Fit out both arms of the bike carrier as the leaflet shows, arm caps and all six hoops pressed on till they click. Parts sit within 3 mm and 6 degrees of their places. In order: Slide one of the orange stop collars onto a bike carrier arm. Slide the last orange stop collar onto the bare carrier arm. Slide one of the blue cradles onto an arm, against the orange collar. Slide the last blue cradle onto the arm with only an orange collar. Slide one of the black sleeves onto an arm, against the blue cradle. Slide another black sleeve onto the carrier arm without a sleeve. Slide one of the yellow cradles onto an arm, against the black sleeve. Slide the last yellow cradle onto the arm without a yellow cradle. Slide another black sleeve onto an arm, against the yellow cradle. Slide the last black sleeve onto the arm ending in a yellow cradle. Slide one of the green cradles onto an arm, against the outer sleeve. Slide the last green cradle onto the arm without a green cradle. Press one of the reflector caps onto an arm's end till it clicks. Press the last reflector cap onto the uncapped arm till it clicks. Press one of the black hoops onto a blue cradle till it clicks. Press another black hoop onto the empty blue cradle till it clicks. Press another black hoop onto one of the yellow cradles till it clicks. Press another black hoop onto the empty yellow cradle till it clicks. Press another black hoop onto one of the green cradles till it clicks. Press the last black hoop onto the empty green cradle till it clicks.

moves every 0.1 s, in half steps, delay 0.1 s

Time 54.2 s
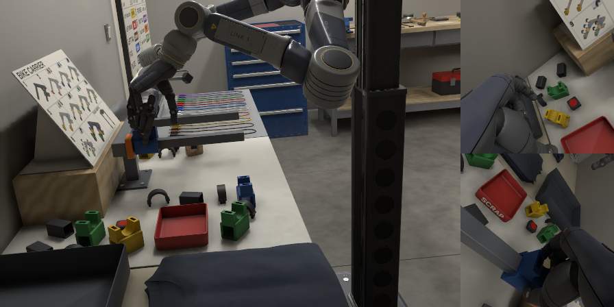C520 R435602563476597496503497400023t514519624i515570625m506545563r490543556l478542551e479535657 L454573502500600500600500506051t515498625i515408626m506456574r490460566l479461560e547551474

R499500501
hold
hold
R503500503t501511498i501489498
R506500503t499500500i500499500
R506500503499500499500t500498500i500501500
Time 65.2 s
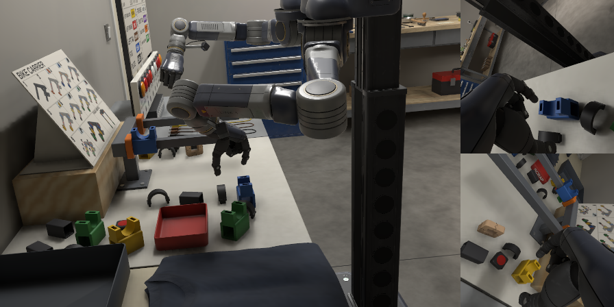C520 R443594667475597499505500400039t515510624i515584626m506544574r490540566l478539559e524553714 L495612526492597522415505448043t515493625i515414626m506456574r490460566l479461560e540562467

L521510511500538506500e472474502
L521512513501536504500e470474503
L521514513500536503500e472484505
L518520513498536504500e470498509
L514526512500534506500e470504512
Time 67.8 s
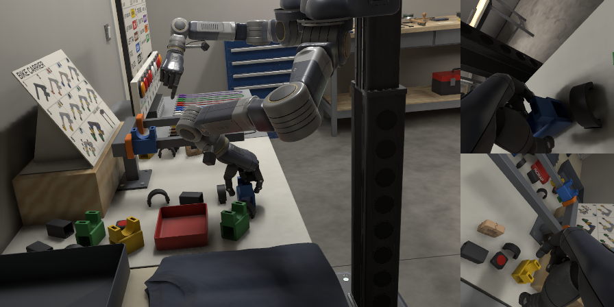C520 R443594667475597499505500400039t515510624i515584626m506544574r490540566l478539559e524553714 L501634534498597524401500490030t515485625i515424626m506456574r490460566l479461560e528567473

Lt500496500i500506500
Lt500495500i500506500
Lt500499500i500502500
Lt500492499i501509498m500500499r500500499l500500499
Lt501485497i502517496m500500497r500500497l501500497
L503498500t502479495i503521494
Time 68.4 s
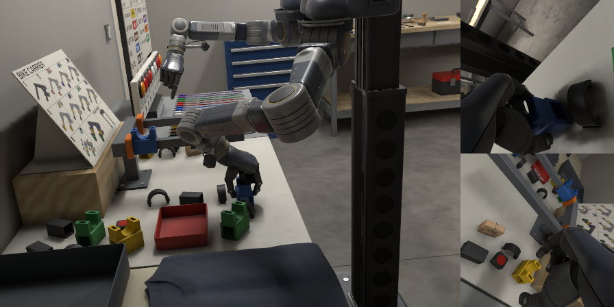C520 R443594667475597499505500400039t515510624i515584626m506544574r490540566l478539559e524553714 L501635535498597524401500490024t515481625i515429626m506456573r490460565l479461558e528567473

L504484502m500500497r500500497l501499497
L505466506t501478495i503522494m500500497r500500497
L518450525500490500500m500500497r500500497l500500498
L531442545500478500500m500500497r500500497l500500498e513488491
L540452558500470500500e517496492
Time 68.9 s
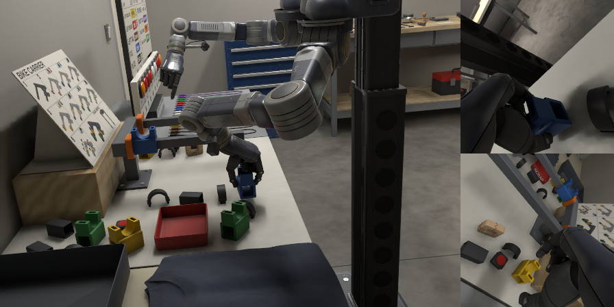C520 R443594667475597499505500400039t515510624i515584626m506544574r490540566l478539559e524553714 L504625540496597524402500482023t515481624i515430626m507456568r490460560l479460554e529564471

L544468565500466500500m500500497r500499497l500499498e516508496
L543480569501464499500e513514499
L540484569503462500500m500500497l500499498e511518503
L536486568501462501500e504518507
L533486568500464500500m500499498r500499499l500499499e493516507
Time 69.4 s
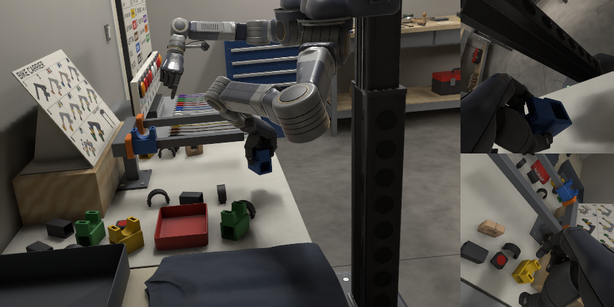C520 R443594667475597499505500400039t515510624i515584626m506544574r490540566l478539559e524553714 L515619559488597520414500450023t515481624i515430626m507456564r490459557l478459552e532568471

L529484569501464499500e483514511
L525484567503464500500
L520484566501464501500r499499499
L519484567500464500500
L517482569500464500500
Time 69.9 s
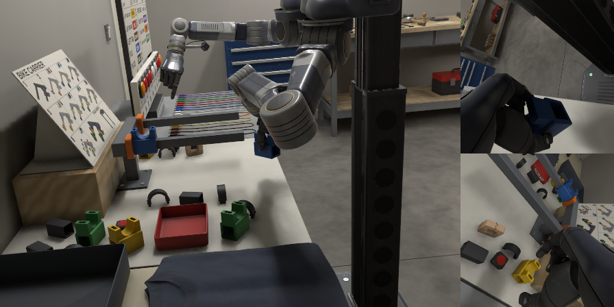C520 R443594667475597499505500400039t515510624i515584626m506544574r490540566l478539559e524553714 L521615577482597515436500424023t515481624i515430626m507455563r490458556l478458551e523571477

L516482567501464501500
L515482568501464501500
L513480570503464500500
L512480571501462499500
L509480574500462500500
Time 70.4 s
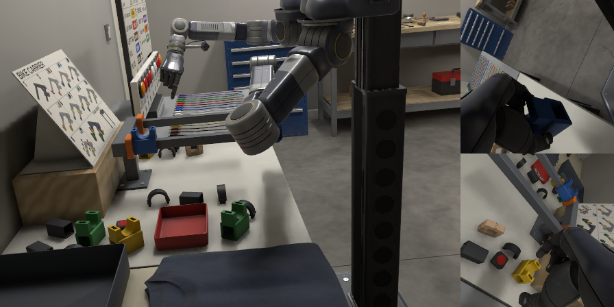C520 R443594667475597499505500400039t515510624i515584626m506544574r490540566l478539559e524553714 L524610596478597508465500406023t515481624i515430626m507455563r490458556l478458551e505580497

L509480577501462501500
L504478578501462501500
L494478579500464500500
L482478577500466500500
L464482558501474501500
